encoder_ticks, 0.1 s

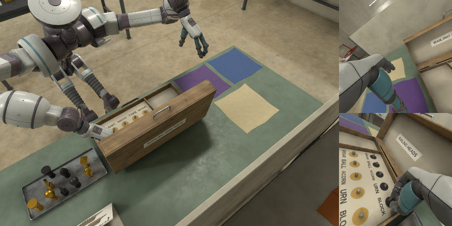R joints -5 129 29 116 94 -26 25, 724 -238 71, 1 2 -100, 85 53 2, 28, tips 21 32 153, 30 80 154, 6 82 154. L joints 120 60 -47 104 71 -98 35, 750 369 309, 0 0 -100, -100 0 0, 119, tips 22 14 152, 30 -130 154, 6 -130 154. Torso joints 280. Base. Camera 1358 -429 1056, -43 43 -79, 74 67 -4
1992,3512,2383,3369,3112,1750,2331,28,21,32,153,30,80,154,6,82,154,3412,2731,1508,3231,2859,935,2444,119,22,14,152,30,-130,154,6,-130,154,280,0,0,2048

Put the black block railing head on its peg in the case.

1980,3515,2380,3365,3103,1759,2337,13,23,58,145,29,63,149,6,75,151,3412,2729,1507,3228,2858,935,2443,119,22,14,152,30,-130,154,6,-130,154,280,0,0,2048
